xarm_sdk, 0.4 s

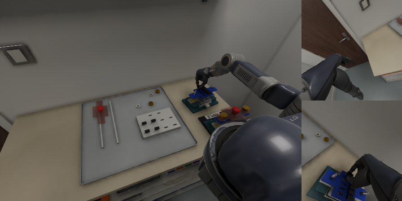R 458 -628 123, 3 -2 -100, 98 -19 3, 0, tips 17 36 124, 17 57 125, 7 45 63, -10 43 56, -22 42 51. L 368 450 347, 0 0 -100, -100 0 0, 96, tips 15 12 123, 21 -106 124, 4 -106 125, -13 -107 122, -28 -104 102. Base. Head -34 44. Camera 100 -47 607, 59 -41 -70, -57 -83 0
right.set_servo_cartesian([457.9, -627.9, 122.8, 178.3, 0.8, 79.1])
right.set_gripper_position(3)
right.move_thumb(16.7, 35.6, 124.1)
right.move_index(16.6, 56.6, 125.3)
right.move_middle(6.8, 45.3, 62.7)
right.move_ring(-9.9, 43.0, 55.8)
right.move_little(-21.8, 41.7, 50.7)
left.set_servo_cartesian([367.7, 450.3, 346.5, 179.8, 0.0, -90.0])
left.set_gripper_position(850)
left.move_thumb(15.1, 12.0, 123.1)
left.move_index(21.1, -105.7, 124.2)
left.move_middle(4.0, -106.2, 125.3)
left.move_ring(-12.5, -106.9, 121.5)
left.move_little(-28.1, -104.4, 102.2)
base.move(0.0, 0.0, 0.0)
head.move(-34.4, 44.0)

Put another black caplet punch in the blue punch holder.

right.set_servo_cartesian([458.2, -627.7, 112.0, 178.3, 0.8, 79.1])
right.set_gripper_position(0)
right.move_thumb(18.5, 46.7, 120.7)
right.move_index(17.8, 45.6, 122.0)
right.move_middle(6.8, 44.5, 63.1)
right.move_ring(-10.0, 43.2, 55.7)
right.move_little(-21.1, 41.0, 51.4)
left.set_servo_cartesian([367.7, 450.3, 346.6, 179.9, -0.1, -90.0])
base.move(-0.1, -0.1, 0.0)
